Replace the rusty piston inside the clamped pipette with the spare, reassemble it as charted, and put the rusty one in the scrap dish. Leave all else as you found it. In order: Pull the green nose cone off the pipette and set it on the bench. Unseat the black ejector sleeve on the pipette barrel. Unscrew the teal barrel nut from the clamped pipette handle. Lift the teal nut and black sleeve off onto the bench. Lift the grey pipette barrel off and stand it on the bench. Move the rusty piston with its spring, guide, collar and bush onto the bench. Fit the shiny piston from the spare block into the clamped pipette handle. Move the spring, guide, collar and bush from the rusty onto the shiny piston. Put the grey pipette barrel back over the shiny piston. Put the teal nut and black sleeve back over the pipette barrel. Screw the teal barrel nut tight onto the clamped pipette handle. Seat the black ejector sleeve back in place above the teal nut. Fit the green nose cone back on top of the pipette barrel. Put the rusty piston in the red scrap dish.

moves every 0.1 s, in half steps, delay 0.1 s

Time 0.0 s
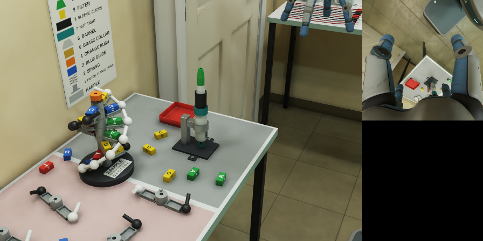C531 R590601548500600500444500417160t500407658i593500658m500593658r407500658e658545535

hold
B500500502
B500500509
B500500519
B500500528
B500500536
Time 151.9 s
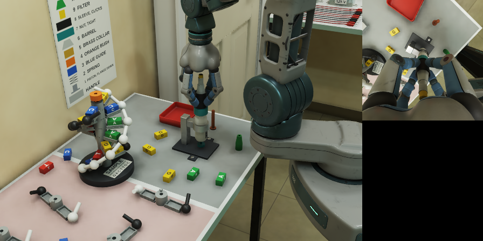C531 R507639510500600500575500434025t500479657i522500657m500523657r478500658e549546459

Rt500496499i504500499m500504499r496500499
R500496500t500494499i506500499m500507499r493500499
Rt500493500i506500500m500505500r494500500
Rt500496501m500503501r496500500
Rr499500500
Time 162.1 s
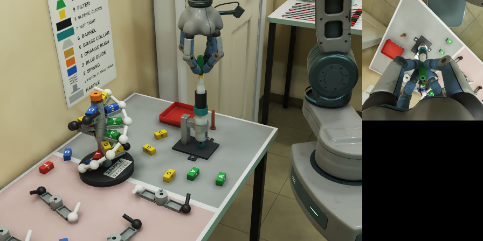C531 R508616510500600500440500420014t500485657i517500656m500517657r484500657e578547496

R500510500m499473484r526500484
R500510500m499473484
R500510500m499473484
R500510500m499473484
R501510498m499473484
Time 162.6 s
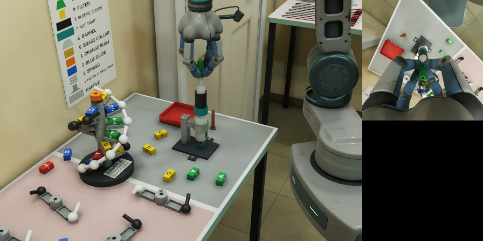C531 R508619511500600500440500420014t500485657i517500656m500517657r484500657e578547496

R501510498m499473484
R500510500m499473484
R500510500m499473484
R500510500m499473484
R500510500m498473484
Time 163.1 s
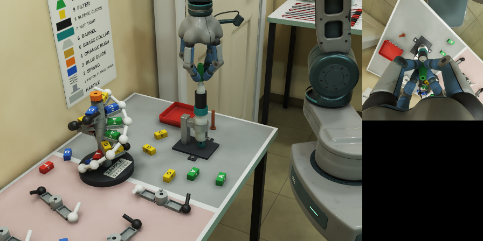C531 R508621510500600500440500420014t500485657i517500656m500517657r484500657e578547496

R500512500m498473484
R500512500m498473484
R500510500m498473484
R500508500m498473484
R500500500t500518490i474500484m498471482r529500482
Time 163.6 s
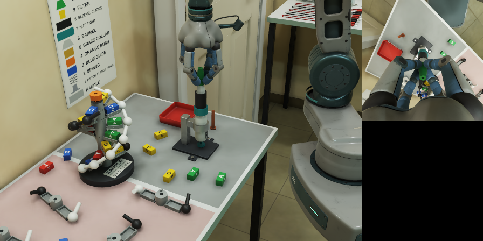C531 R508624510500600500440500420013t500485657i517500656m500517657r484500657e577547496

Ri473500483m498470481r529500481
Rm498470481
Rm498470481
R500500500m498470481
Rm498470481
R500502500t500516491i477500486m498473484r526500484
R500506500m498473484
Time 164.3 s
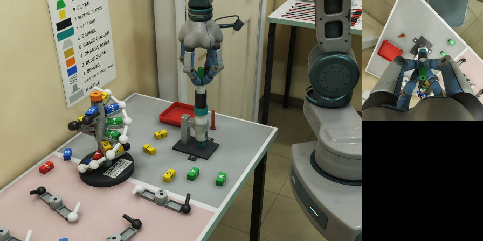C531 R508624510500600500440500420013t500485657i517500656m500517657r484500657e577547496

R500512500i476500485m498473483r527500483
R500518500t499519489i472500482m498469480r530500480
R500522500t499521488i469500479m498466477r533500477
R500526500t499522486i468500477m498464475r535500475
R500526500t500523485m500465475
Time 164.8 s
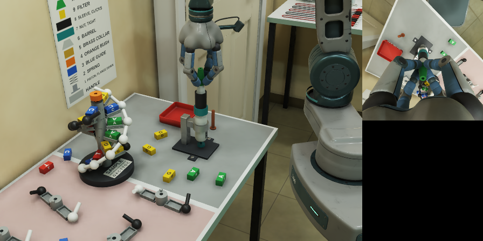C531 R508625510499600500440500420013t500485657i516500656m500517657r485500657e577547496

R500518500
R500508500t500523486i468500478
R500500500
R500494500
Rm500465476r534500476
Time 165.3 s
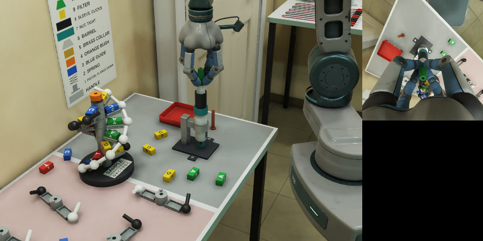C531 R508625510500600500440500420013t500485656i516500656m500517657r485500657e577547496

Rt500518490i475500485m500472483r527500483
Rt500520489i473500483m500470481r530500481
Rt500522487i469500479m500466477r533500477
R500500500t500524486i467500477m500464475r535500475
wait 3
Rt500518490i475500484m500472483r527500483
R500496500t500506497i491500495m500490495r510500495
R500494500t500499500i501500500m500501500r499500500
Rt500497500i503500500m500503500r497500500
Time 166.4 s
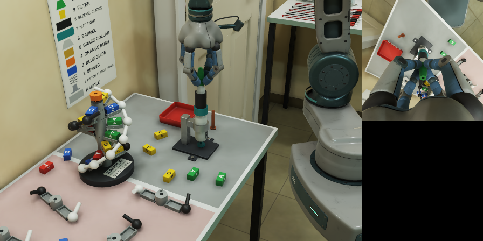C531 R508624510500600500440500420014t500484657i517500656m500517658r484500657e577547496

Rt500495500i504500500m500505500r495500500
Rt500493500i507500500m500506499r493500499
Rr494500500
Ri503500501m500502500
Rr499500500
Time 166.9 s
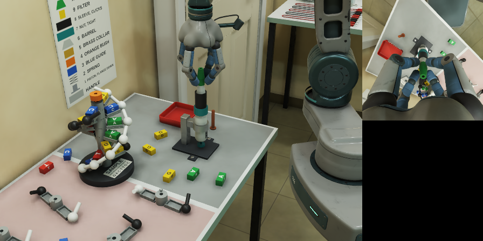C531 R508624511500600500440500420029t500477657i524500657m500524657r477500657e577547496

hold
R500496500
R500478500
R500460500
R500446500
R501444503
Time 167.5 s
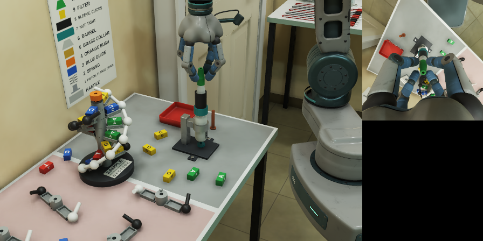C531 R508619511500600500440500420030t500476657i525500658m500524658r476500657e578547496

R506456513500494500500
R512472532500488500500
R524488559500482500500
R531504580500478500500
R534530587500474500500
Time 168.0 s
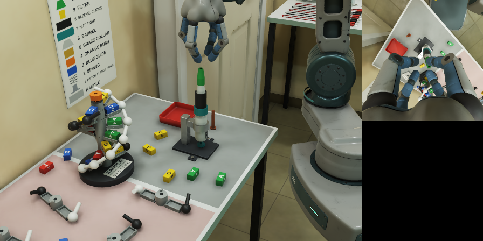C531 R510609517500600500447500415030t500476657i525500658m500524658r476500657e579547496

R530552582500472500500
R525574564500472500500
R518590545501472498500
R510602525503472499500
R504606512502472501500
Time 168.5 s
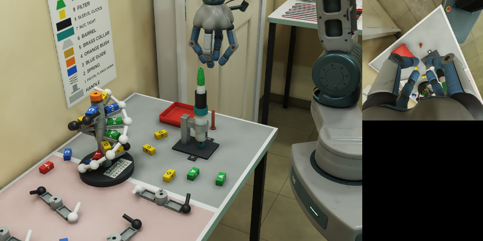C531 R518625536500600499470499405030t500475657i525500658m500524658r476500657e579548501

R502604504502472501500e482516520
R500598500502474501500
R499578497502480501500
R498554496502486501500
R499528497
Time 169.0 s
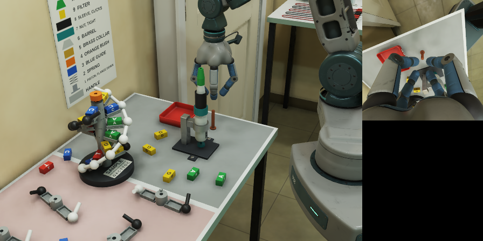C531 R518650538501600499493499400030t500475657i525500658m500524658r476500657e573552507

hold
R500500500
hold
R500502500
R500520500
R498542499
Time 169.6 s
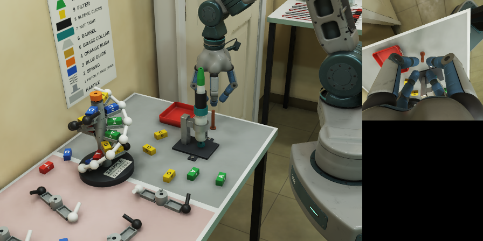C531 R518654538500600500496500400030t500475657i525500658m500524658r476500657e572552507

R498554499
R501556498
R501548498
R500534500
R500518500
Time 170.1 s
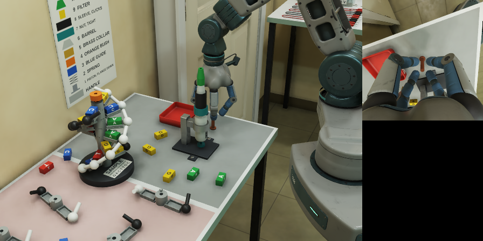C531 R518667538500600500496500400030t500475657i525500658m500524658r476500657e566556510

hold
hold
hold
Rt500505500i495500500m500495500r504500500
hold
Rt500505500i495500500m500495500r504500500
